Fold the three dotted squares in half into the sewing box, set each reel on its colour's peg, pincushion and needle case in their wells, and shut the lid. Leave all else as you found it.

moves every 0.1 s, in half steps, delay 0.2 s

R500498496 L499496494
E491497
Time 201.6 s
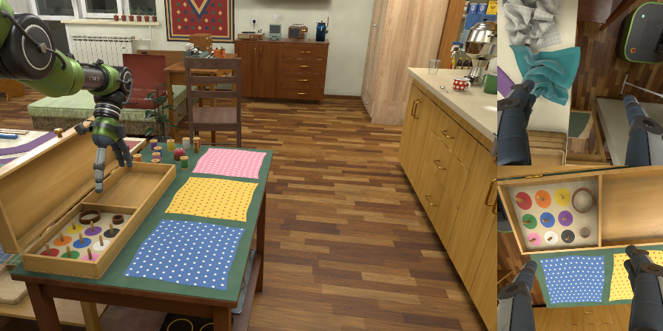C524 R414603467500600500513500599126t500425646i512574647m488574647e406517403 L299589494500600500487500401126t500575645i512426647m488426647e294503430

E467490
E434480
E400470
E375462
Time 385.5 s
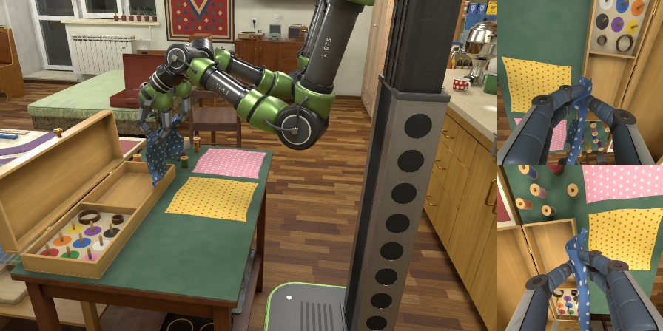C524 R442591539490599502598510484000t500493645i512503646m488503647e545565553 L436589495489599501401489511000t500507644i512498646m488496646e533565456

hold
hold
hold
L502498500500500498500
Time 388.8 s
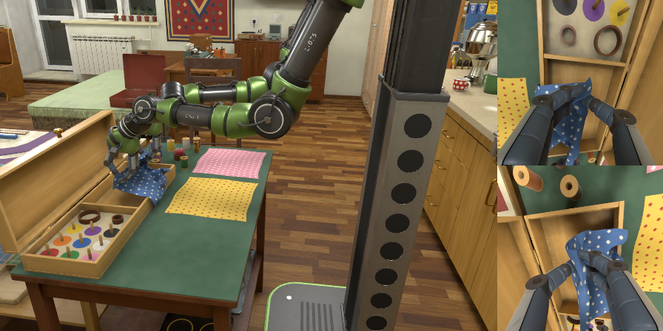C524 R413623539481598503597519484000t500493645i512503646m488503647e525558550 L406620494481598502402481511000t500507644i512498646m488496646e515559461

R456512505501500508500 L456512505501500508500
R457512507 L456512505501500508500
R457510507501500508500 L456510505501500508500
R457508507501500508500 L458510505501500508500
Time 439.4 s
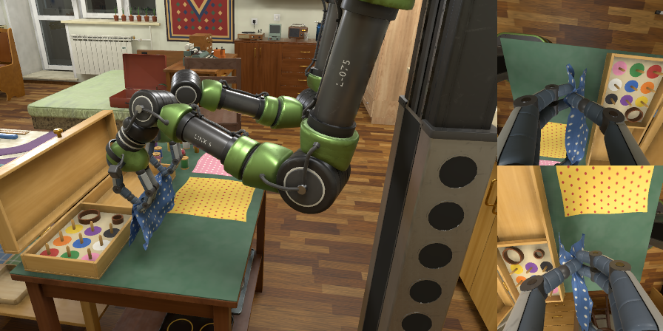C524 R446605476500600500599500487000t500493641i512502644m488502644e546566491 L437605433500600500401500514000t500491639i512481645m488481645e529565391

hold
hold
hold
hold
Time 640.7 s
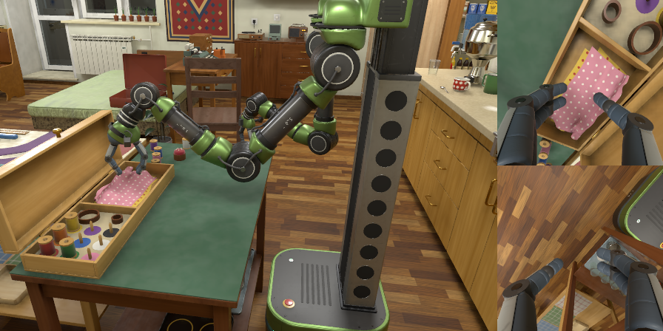C524 R499662672500600500557500418050t500466646i512533647m488533647e578633612 L411619512500600499404500472039t500528645i512473646m488472646e499613512

L508502624502522500500
L505502630500524500500
L503502633500526500500
L501504635500526500500
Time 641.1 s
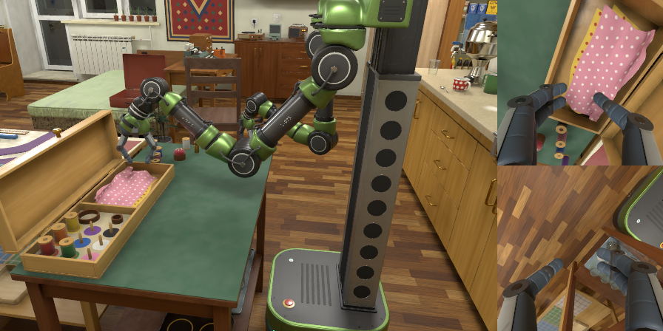C524 R499662672500600500557501418050t500466646i512532647m488533647e578633612 L412620532500600500401500484039t500528645i512473646m488472646e500612521

L499506633502526500500
L497506631502524500500
L497506630502524500500
L496508626502522500500
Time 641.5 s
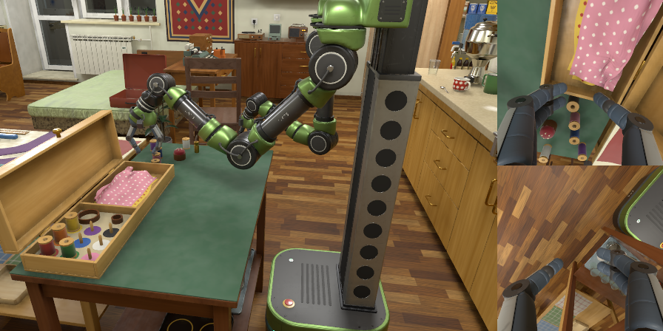C524 R499662672500600500557500418050t500466646i512532647m488533647e578633612 L412620553500600499400500497039t500528645i512473646m488472646e499610528

L495508620502522502500
L496508609500520502500
L495510600500518502500
L495510587500516502500
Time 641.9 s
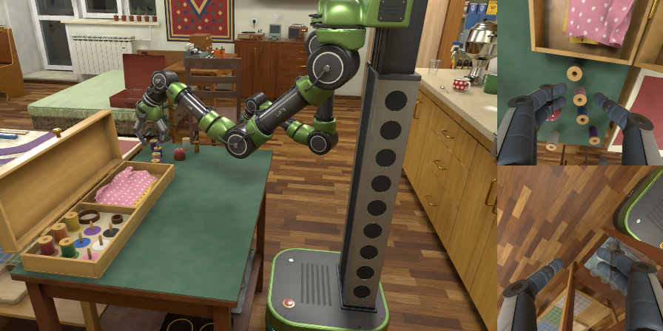C524 R499662672500600500557500418050t500466646i512532647m488533647e578633612 L411622574501600500401501510039t500528645i512473646m488472646e497605537

L496512575502514500500
L498512561502510500500
L498512547
L500516532
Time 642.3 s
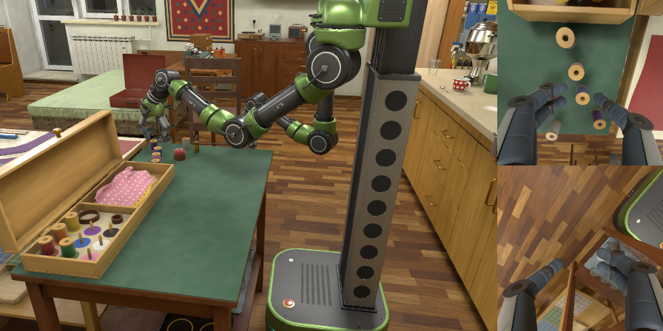C524 R499662672500600500557500418050t500466646i512532647m488533647e578633612 L410624592500600499402501521039t500528645i512473646m488472646e496598546

L501520520
L502524512
L503530508
L503532504
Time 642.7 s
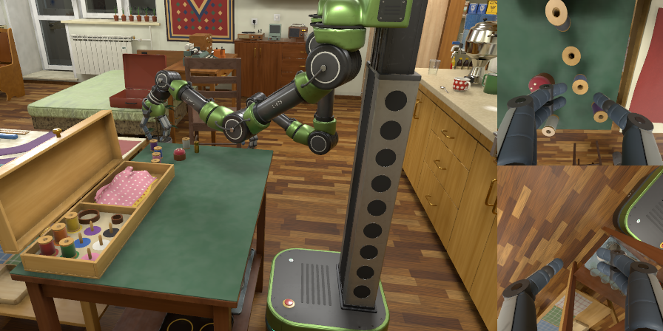C524 R499662672500600500557500418050t500466646i512532647m488533647e578633612 L410627598501600500403501523039t500528645i512473646m488472646e496597548

L502534502
L502534500
L502534500
L502530498
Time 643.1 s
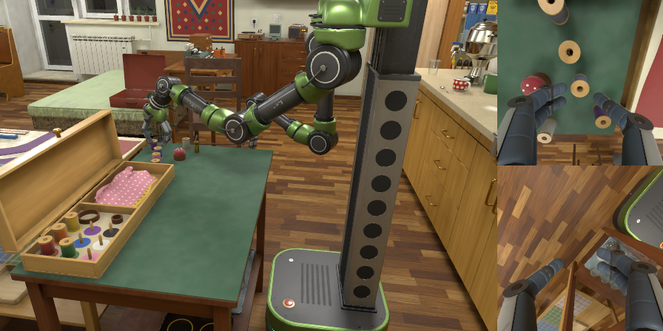C524 R499662672500600500557500418050t500466646i512532647m488533647e578633612 L410633599500600500403500523039t500528645i512473646m488472646e497598548

L502524498
L502514498
hold
hold
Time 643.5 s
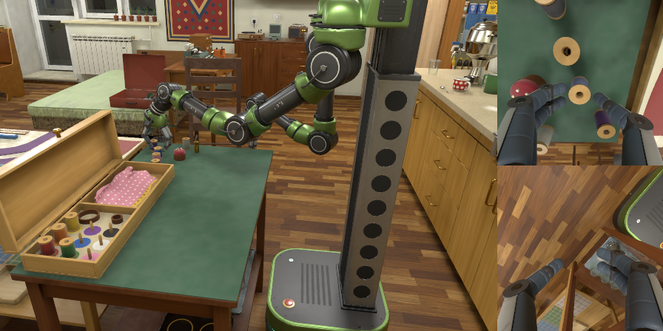C524 R499662672500600500557500418050t500466646i512532647m488533647e578633612 L410638599500600500403500523039t500528645i512473646m488472646e497599547

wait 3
L501500496
hold
hold
L501498496
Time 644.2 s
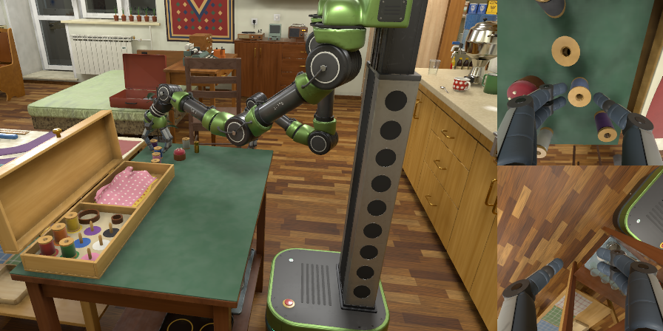C524 R499662672500600500557500418050t500466646i512532647m488533647e578633612 L410639599500600500403500523039t500528645i512473646m488472646e497599547

hold
hold
hold
Lt500496500i500504500m500504500
Lt500495500
